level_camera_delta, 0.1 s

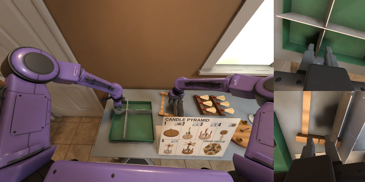R 276 610 393, 0 100 0, 100 0 10, 26. L -128 622 351, 0 100 0, 5 0 -100, 26. Base. Camera 744, 0 77 64, 100 0 0

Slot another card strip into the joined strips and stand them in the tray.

R531498506500523500500 L497500502500509500500 B500500500
